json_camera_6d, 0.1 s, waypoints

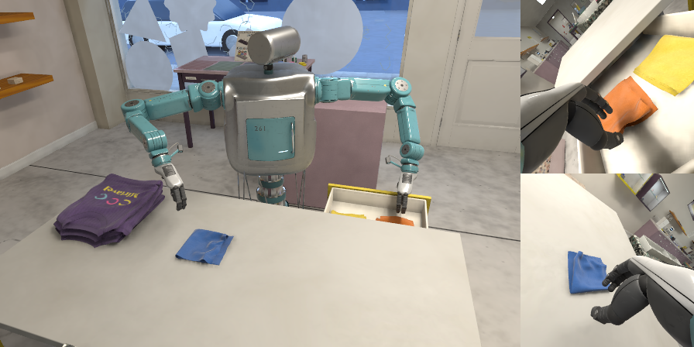R -282 98 1284, 4 88 48, 52 39 -76, 43, tips 15 18 124, 22 76 125, 4 76 125. L 554 130 1481, 4 88 48, 33 -46 82, 40, tips 15 -19 124, 21 -74 126, 4 -74 126. Base. Camera 1618, -4 -88 -48
{"right": {"position": [-0.282, 0.098, 1.284], "rotation": [0.855, -0.280, 0.436, 0.516, 0.395, -0.760], "gripper": 0.043, "thumb": [0.015, 0.018, 0.124], "index": [0.022, 0.076, 0.125], "middle": [0.004, 0.076, 0.125]}, "left": {"position": [0.554, 0.130, 1.481], "rotation": [-0.943, -0.127, 0.306, 0.329, -0.465, 0.822], "gripper": 0.040, "thumb": [0.015, -0.019, 0.124], "index": [0.021, -0.074, 0.126], "middle": [0.004, -0.074, 0.126]}, "base": [0.000, 0.000, 0.000]}

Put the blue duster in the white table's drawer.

{"right": {"position": [-0.256, 0.126, 1.273], "rotation": [0.739, -0.351, 0.575, 0.672, 0.333, -0.661], "gripper": 0.050, "thumb": [0.015, 0.014, 0.124], "index": [0.021, 0.080, 0.125], "middle": [0.004, 0.080, 0.125]}, "left": {"position": [0.554, 0.131, 1.481], "rotation": [-0.944, -0.124, 0.306, 0.328, -0.460, 0.825], "gripper": 0.040, "thumb": [0.016, -0.019, 0.124], "index": [0.021, -0.074, 0.125], "middle": [0.004, -0.074, 0.126]}, "base": [0.000, 0.000, 0.000]}
